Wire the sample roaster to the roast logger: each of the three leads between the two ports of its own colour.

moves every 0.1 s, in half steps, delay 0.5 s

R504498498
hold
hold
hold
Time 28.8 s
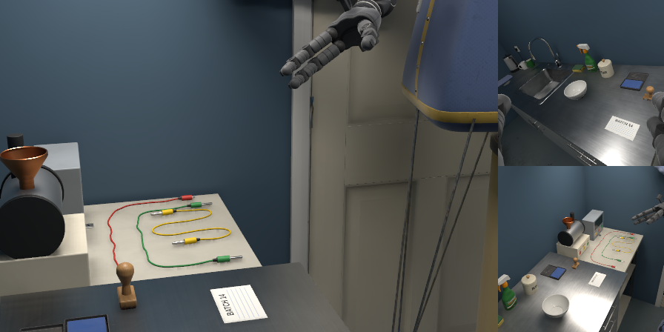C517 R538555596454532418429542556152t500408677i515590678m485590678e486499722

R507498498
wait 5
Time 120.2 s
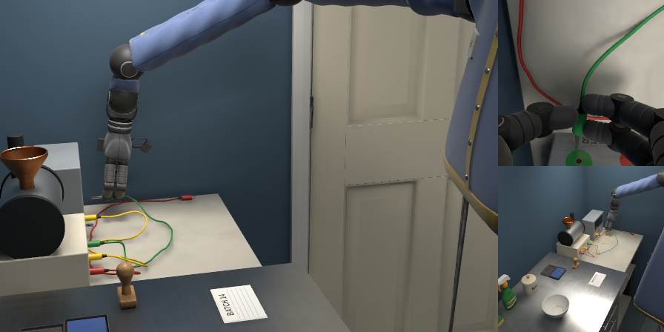C517 R411662706483598496522500402004t500485659i515510658m485513661e525526700

R496496496500496500500
R494494495499494501500
R494494495500494503500
R496494496501494501500
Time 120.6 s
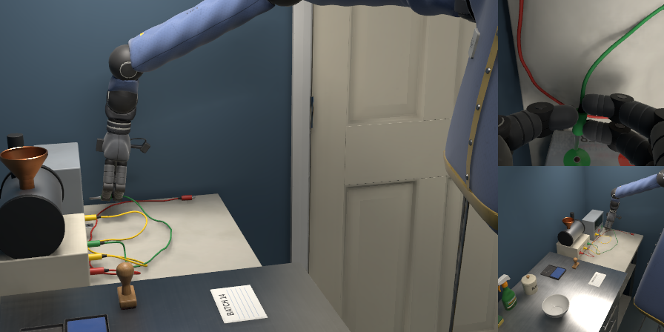C517 R411662706483598496522500403004t500485659i515510658m485513661e524526699

R494494495500494500500
R493494496
R494496495
R494496495
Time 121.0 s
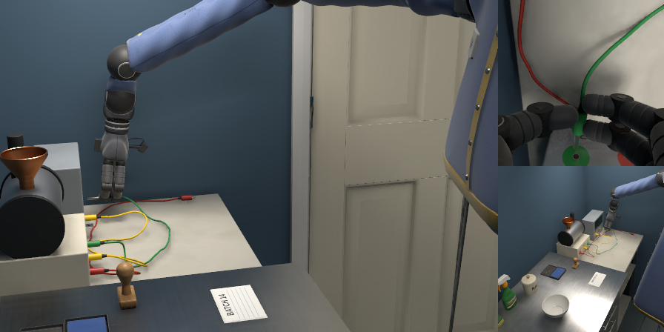C517 R409661706482598495525500403004t500485659i515510658m485513661e523526698

R493496496
R493496496
R494496495
R493496496
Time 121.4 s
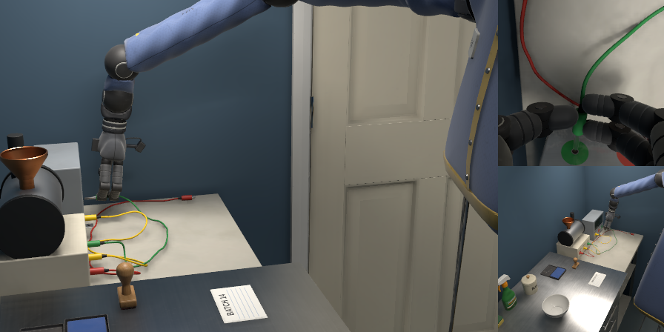C517 R408661705482598495528500404004t500485659i515510658m485513661e522526697

R493496496
R493496496
R494496495
R496496496
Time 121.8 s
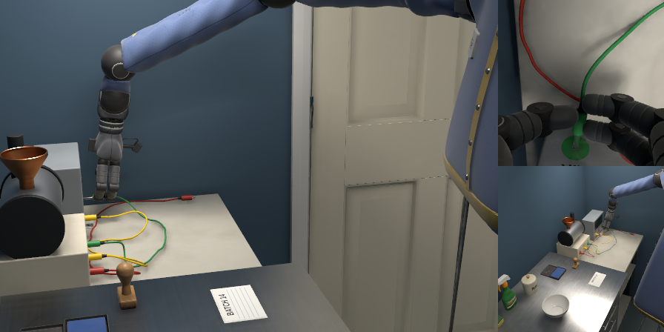C517 R406661705482598495528500404004t500485659i515510658m485513661e520527696

hold
hold
hold
R494496495
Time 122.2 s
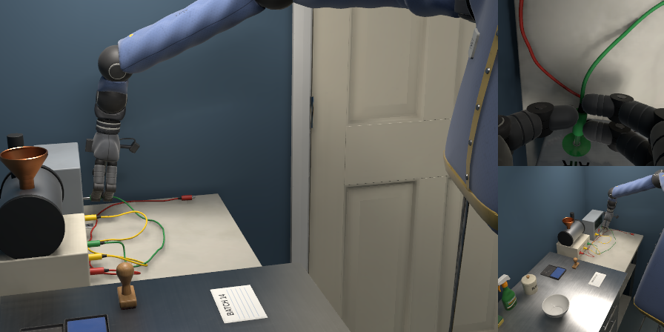C517 R404661705482598495528500404003t500486659i515510658m485513661e519527694

R487496494
R484496494
R481494491
R478496491
R474496490
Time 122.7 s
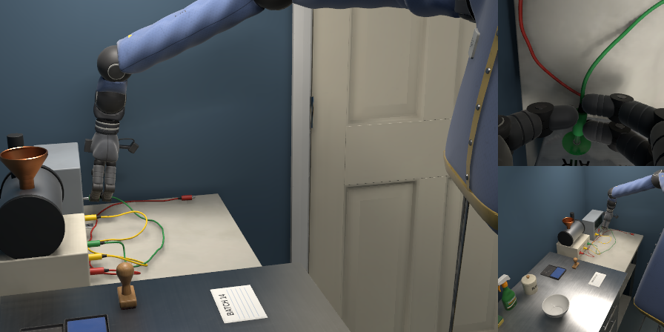C517 R404661704482598495528500404003t500486659i515510659m485513661e518527694

R475496492
R477496493
R480496493
R481496491500498503500
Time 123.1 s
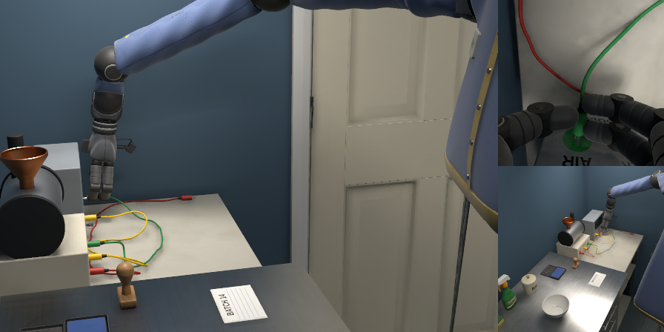C517 R402661704483598495528500404003t500486659i515510658m485513661e516528692

hold
hold
R496496496
R507496498
